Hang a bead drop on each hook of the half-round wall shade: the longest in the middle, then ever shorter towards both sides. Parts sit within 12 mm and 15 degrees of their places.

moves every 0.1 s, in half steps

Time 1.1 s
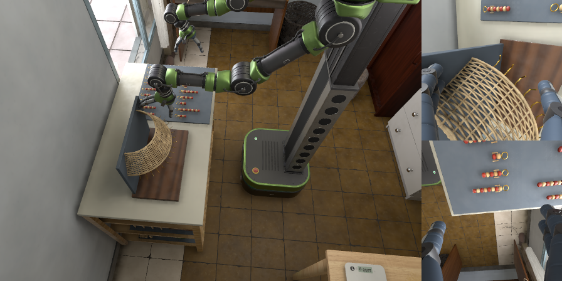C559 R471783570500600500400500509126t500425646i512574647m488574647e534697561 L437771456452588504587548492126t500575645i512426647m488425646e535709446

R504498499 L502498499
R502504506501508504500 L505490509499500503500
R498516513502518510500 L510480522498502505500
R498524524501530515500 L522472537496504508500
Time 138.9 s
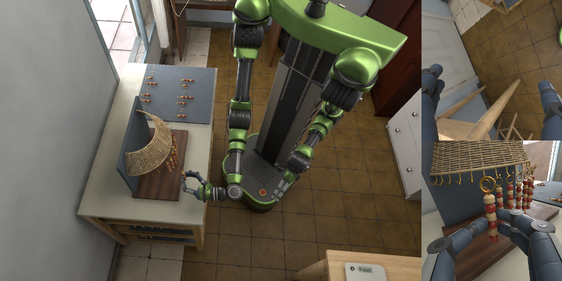C559 R472800382422509562563503578011t500486645i512514647m488514647e535772444 L586829376468585458551553568126t500575645i512426647m488426646e646778457

hold
hold
hold
hold
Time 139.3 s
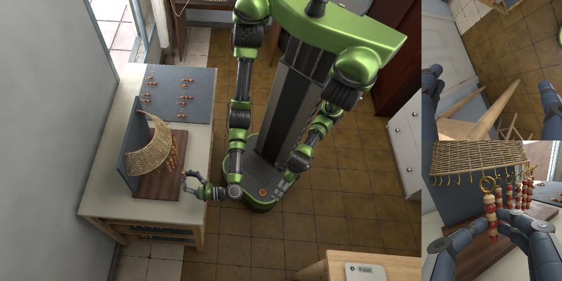C559 R472800382422509562563503578011t500486645i512514647m488514647e535772444 L586829376468585458551553568126t500575645i512426647m488426646e646778457

R476496498500502500500
R452494496499504498500
R436490493501504497500
R436492493501504497500
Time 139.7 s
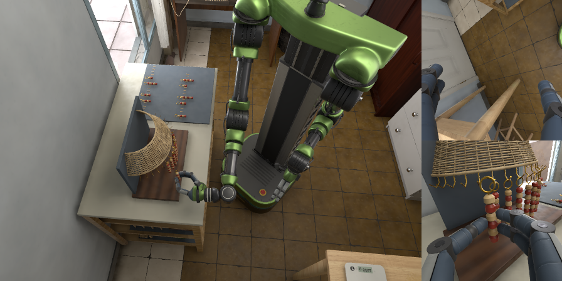C559 R464799381424510564564502576011t500486645i512514647m488514647e532769441 L586829376468585458551553568126t500575645i512426647m488426646e646778457

R456494497
R478496499
R496498501
hold
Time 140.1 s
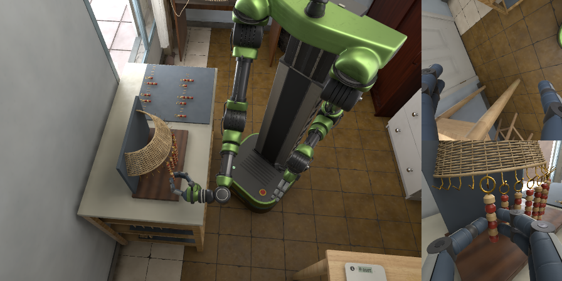C559 R459798380424510565565501576011t500486645i512514647m488514647e529767438 L586829376468585458551553568126t500575645i512426647m488426646e646778457

hold
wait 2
R487500511
R474502518498500501500
R468504524
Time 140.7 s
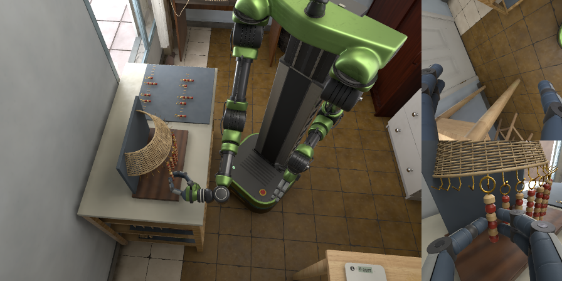C559 R458799381424510565565502576011t500486645i512514647m488514647e528768439 L586829376468585458551553568126t500575645i512426647m488426646e646778457

R471504525
R477506523
R480508520
R483512519
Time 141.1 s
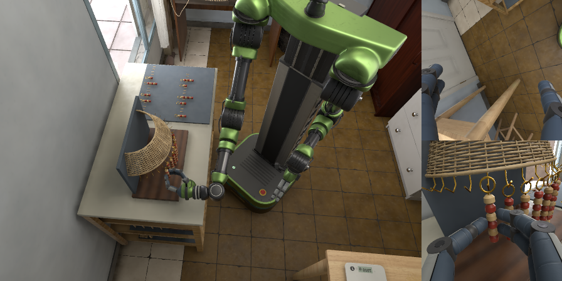C559 R453800385424510565565502576011t500486645i512514647m488514647e527770443 L586829376468585458551553568126t500575645i512426647m488426646e646778457

R486512516
R490512512
R493512509
R496508506
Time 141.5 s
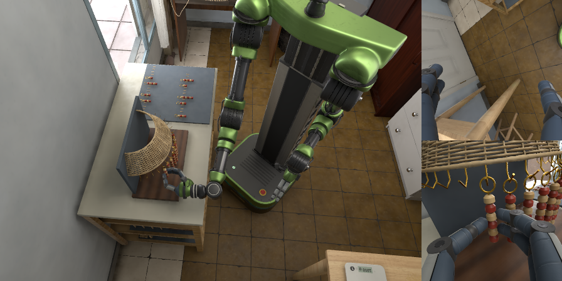C559 R450803387424510565565502576011t500486645i512514647m488514647e526771444 L586829376468585458551553568126t500575645i512426647m488426646e646778457

hold
hold
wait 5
R504498501t500501500i500499500m500499500
R506498498t500501500i500499500m500499500
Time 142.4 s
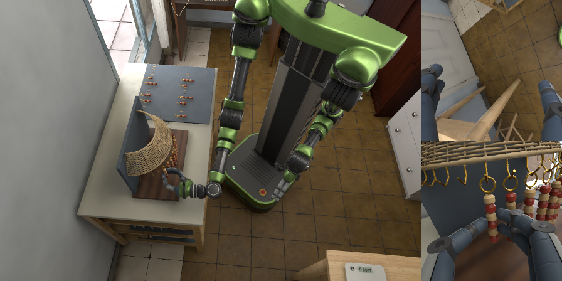C559 R450803387424510565565502576011t500486645i512514647m488514647e526771444 L586829376468585458551553568126t500575645i512426647m488426646e646778457

R514498491t500498500i500502500m500502500
R522498484t500497500i500503500m500503500
R537498472
R550498461
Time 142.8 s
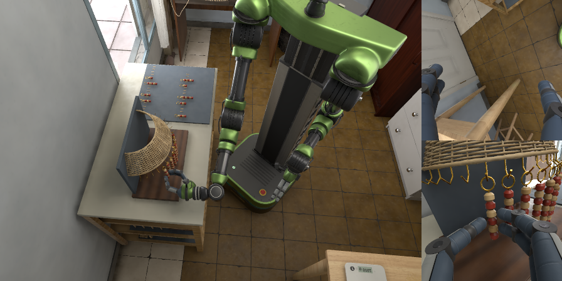C559 R454803384424510565565502576016t500484645i512516647m488517647e527768440 L586829376468585458551553568126t500575645i512426647m488426646e646778457

R553504458494492502500t500499500
R550514463491482505500t500499500
R542524476486472507500
R536526487482464509500
